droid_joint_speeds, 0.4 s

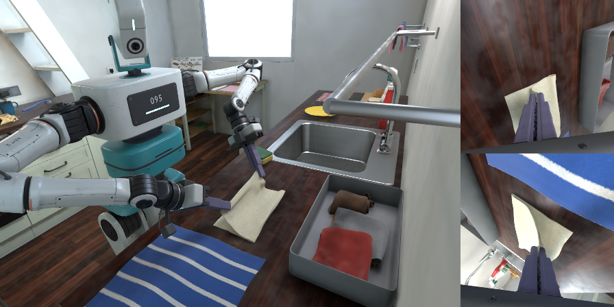R joints 91 62 -112 120 -72 19 -68, 444 -72 974, 28 77 -57, -88 -4 -47, 2. L joints 101 60 -116 138 -136 54 1, 442 145 965, 56 -29 -78, 82 3 58, 2. Torso joints 398. Base. Camera 823 -566 1444, -52 73 -44, 83 55 -6

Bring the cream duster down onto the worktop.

[0.02, 0.05, -0.20, 0.10, -0.39, -0.15, 0.25, 1.00, -0.13, -0.06, -0.08, 0.07, -0.33, 0.06, 0.24, 1.00, 0.000, 0.000, 0.000, 0.000]
